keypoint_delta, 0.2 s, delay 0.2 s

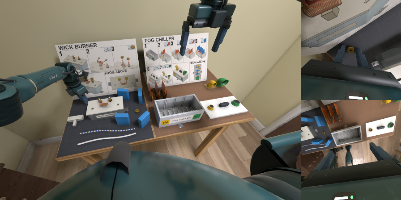R 166 180 395, 0 100 -1, 98 0 21, 110. L -383 507 454, 0 100 -1, 83 0 -56, 34. Base. Camera 525, 0 74 67, 100 0 0

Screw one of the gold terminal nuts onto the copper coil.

R500500500 L500503501500500500500500500
